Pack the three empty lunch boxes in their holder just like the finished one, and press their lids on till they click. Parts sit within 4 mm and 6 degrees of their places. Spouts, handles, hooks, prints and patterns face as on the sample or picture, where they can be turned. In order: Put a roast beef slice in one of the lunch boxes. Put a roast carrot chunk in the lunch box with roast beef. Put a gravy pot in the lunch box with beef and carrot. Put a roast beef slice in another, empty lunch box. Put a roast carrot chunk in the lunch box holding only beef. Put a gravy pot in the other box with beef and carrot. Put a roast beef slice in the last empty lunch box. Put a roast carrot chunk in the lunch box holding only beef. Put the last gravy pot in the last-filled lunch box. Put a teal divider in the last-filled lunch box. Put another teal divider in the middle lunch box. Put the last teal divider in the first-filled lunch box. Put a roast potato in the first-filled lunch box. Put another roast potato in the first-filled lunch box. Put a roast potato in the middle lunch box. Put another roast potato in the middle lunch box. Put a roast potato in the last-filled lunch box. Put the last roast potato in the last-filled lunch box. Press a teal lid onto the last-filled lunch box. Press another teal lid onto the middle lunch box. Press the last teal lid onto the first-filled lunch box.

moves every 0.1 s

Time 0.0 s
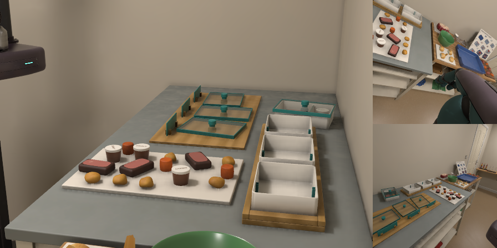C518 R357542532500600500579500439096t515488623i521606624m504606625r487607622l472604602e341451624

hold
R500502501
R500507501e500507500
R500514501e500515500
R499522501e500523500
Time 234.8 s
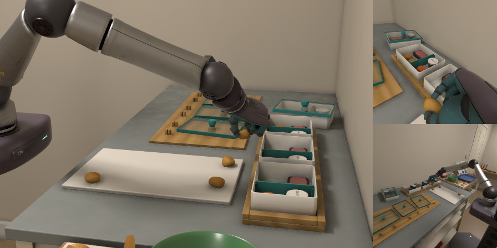C518 R536597543490586550594491534012t515528625i515566625m507544567r490542560l479540555e431522500

R560499528500492499500
R552499524499493499500
R541498519500495499500
R528502513500497499500
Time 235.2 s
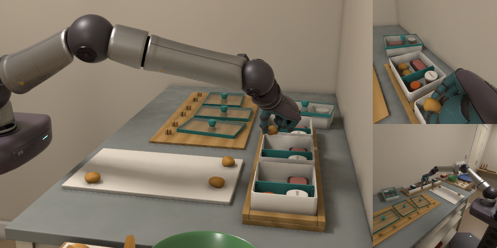C518 R551597550486586549591491541012t515528625i515566625m507544567r490542560l479540555e448536511

R517511508
R508520504
R503526501500500500500t501505499
R501527499
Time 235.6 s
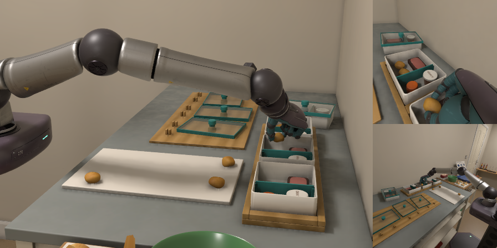C518 R556602553486586549590491542012t515528625i515566625m507544567r490542560l479540555e453544514

R500524499
R499517500
R498509500
hold
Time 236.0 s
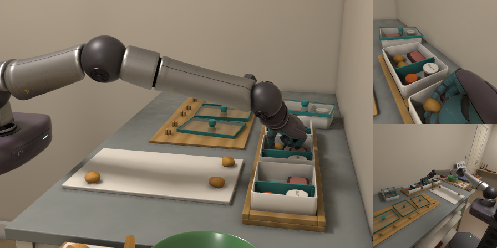C518 R556610553486586549590491542012t515528625i515566625m507544567r490542560l479540555e454547514

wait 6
R498499499
hold
hold
hold
R499502501500499500500
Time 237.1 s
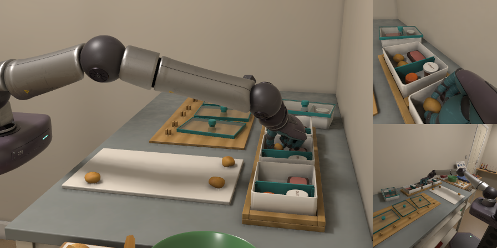C518 R556610552486586549590491542012t515528625i515566625m507544567r490542560l479540555e454547513

R498506501t501504499i500497499
R498506501t500501500i500499500
R498504500t500499500i500501500
Rt500496500i500503500
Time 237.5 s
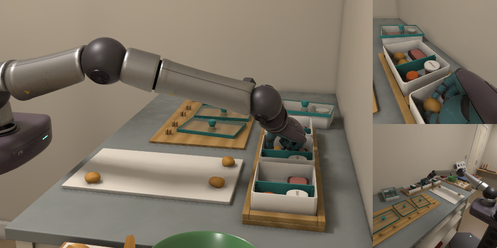C518 R556611553486586548590491543013t515528625i515567626m507544567r490542560l479540555e454548513

Ri500503500
hold
Rt500498500
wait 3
R499497500t499498500
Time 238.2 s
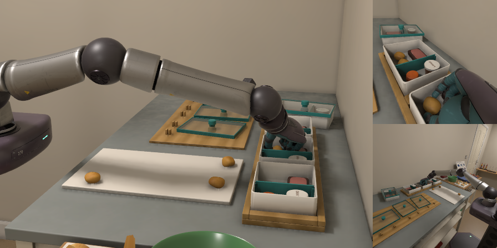C518 R556612553486586548590491543018t516524624i515570626m507544567r490542560l479540555e454548513

R500488499
R501478498m500500501r500500501l500500501
R502470497m500499504r500499503l500500502
R502468497t500497500i500503500m500499505r500499504
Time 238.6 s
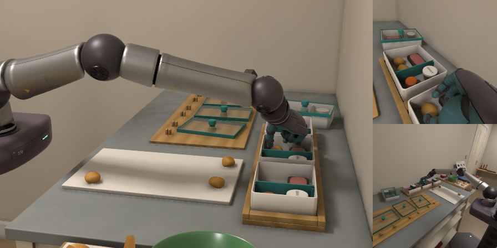C518 R557605552486586548590491543019t515523624i515570626m507543570r490541562l478540556e454547514

R499470497499499500500m499500505r500498503l500500502
R494473496499497500500t500498500r500500502l500500502
R482479494498492500500r500500502
R470483490497487499500m500500501
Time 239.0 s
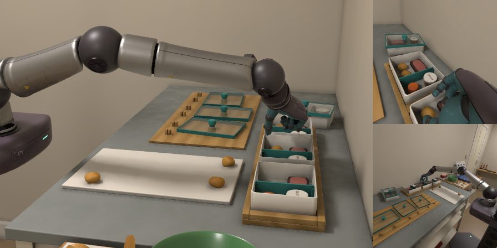C518 R554597550483587546588492547023t515520624i515573626m506544573r491540565l478540558e453543515

R458490487495482499500l500499501
R451494484494479498500
R447498483494478498500
R446499483494477498500l501500501
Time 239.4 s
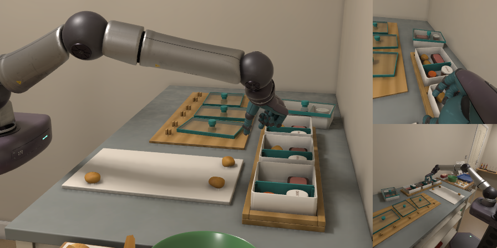C518 R538595545476590535574494567023t515520624i515573626m506543574r491540565l478539559e446535509

R445500483494476498500
R445500483494476498500
R445500483495476497500
R445499483495476497500
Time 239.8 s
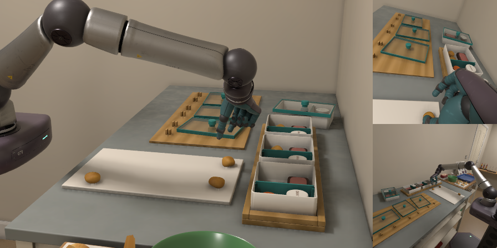C518 R519596539471593522553497585023t515520624i515573626m506543574r491540566l479539560e438527503

R445499483495476496500
R445499483495476496500
R445500483496477495500
R445500483496477495500
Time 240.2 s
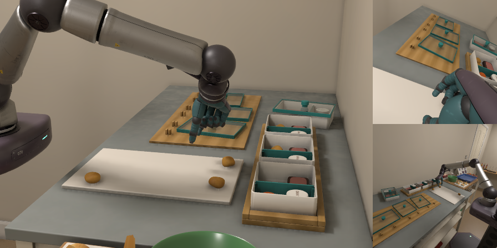C518 R501596533472596508528500596023t515520624i515573626m506543574r491540566l479539560e429519500

R445500483496477495500
R445499483497476495500
R445500483497476495500
R445500483498476495500
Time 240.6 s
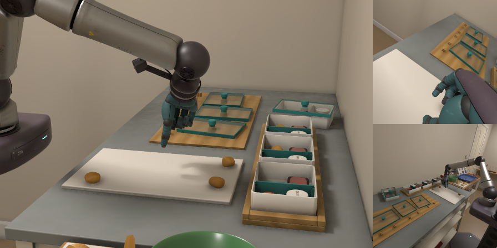C518 R483596527478597497501503600023t515520624i515573626m506543574r491540566l479539560e418512498

R445500483498477495500
R445500483498477495500
R445500483499477494500
R445500483499477494500
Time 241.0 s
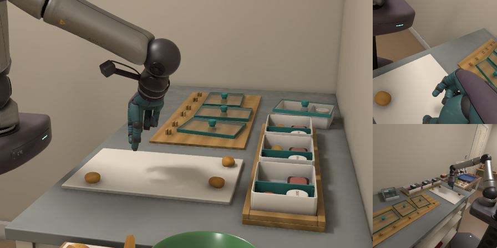C518 R465596521486599491475506597023t515520624i515573626m506543574r491540566l479539560e406505498

R446500483500477494500
R448502484500478495500
R455509485500481496500
R464516488500485497500
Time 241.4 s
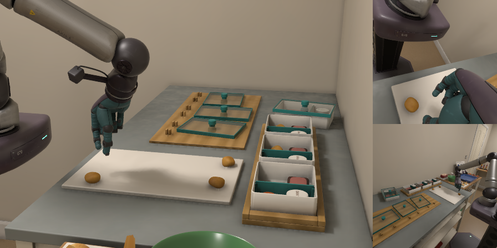C518 R449598516495599488452508588023t515520624i515573626m506543574r491540566l479539560e394499500

R477520492500490498500
R487519496500494499500
R494513499
hold
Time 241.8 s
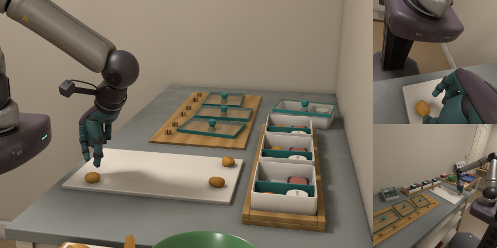C518 R445604514497599488446509584023t515520624i515573626m506543574r491540566l479539560e393500499

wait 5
R500500501
hold
hold
hold
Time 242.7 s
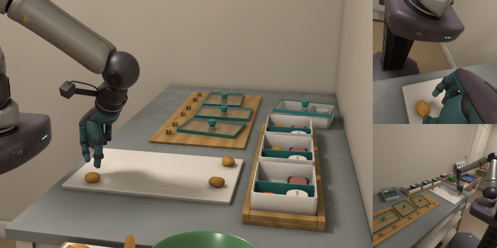C518 R445604514497599488446509584023t515520624i515573626m506543574r491540566l479539560e393500499

R498507499
R498513498500501499500
R498519498
R498520499t500505500i499495500
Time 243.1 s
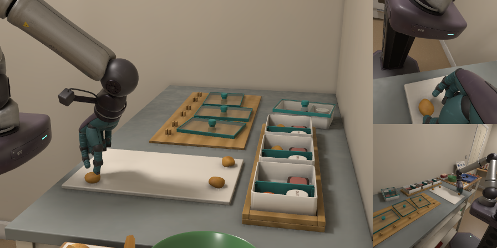C518 R445609514498599488447509584023t515520624i515573626m506543574r491540566l479539560e394501497

R498518500
R499514500500500500500t500505500i500494500
R499508500t500504500i500495500
Rt501500500i500498500
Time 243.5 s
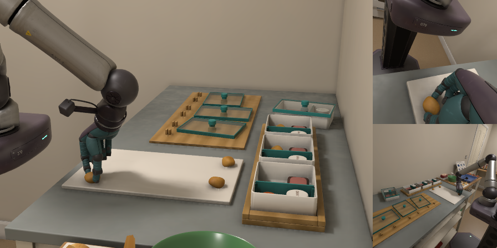C518 R444613514498599488447509584015t515525624i515568626m506543574r491540566l479539560e396504494

Rt501504499i501494499m500500499r499500499l500500499
Rm500500497r499500497l500500497
Rt500506499i501493499
Rm500500497r500500497
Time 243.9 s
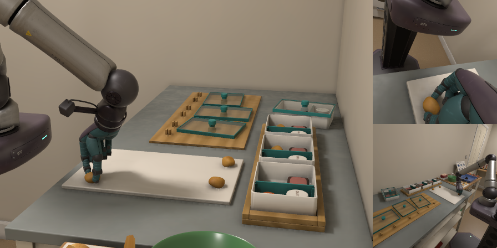C518 R444613514498599488447509584014t515526624i515566626m506544571r490540563l479540557e396504494

Rm500500497r500501497l500500498
Rm500500497
R500495500
R500485500l500501499
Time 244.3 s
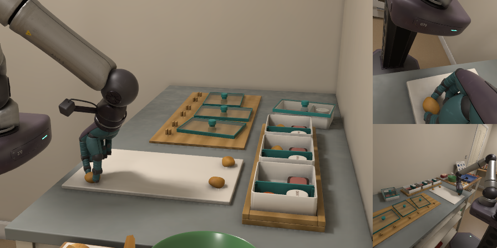C518 R445612514498599488447509584013t515526624i515565626m506544568r490541560l478540555e396504495

R506477501500502500500
R515475503500505500500t500506499i500494498m500500499
R530479505500510500500
R546486508500515500500
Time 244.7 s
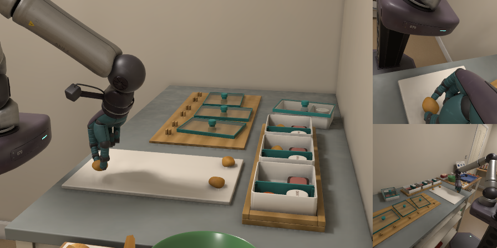C518 R451605515497599488453509588013t514527624i515565625m506544567r490541560l478541555e396502497

R558491509500519500500
R565494510500520500500
R568494510500521500500
R569494511500522499500
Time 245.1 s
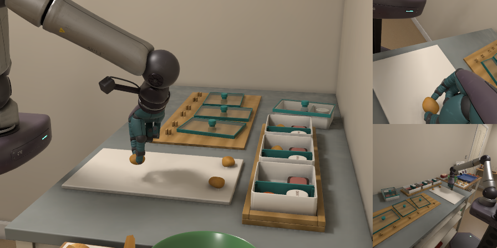C518 R473603517494599489475509596012t514527624i515565625m506544567r490541560l478541555e407507495

R568494511500522499500
R566494513500523499500
R562494514500524499500
R557493516500524499500
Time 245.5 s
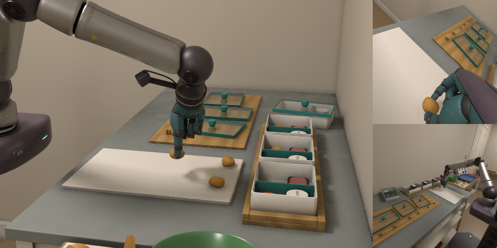C518 R495601522491599491502509600012t514527624i515564625m506544567r490541560l478541555e420514497

R552493516500524499500
R549493517500524499500
R548493517500524499500
R547493518500524499500
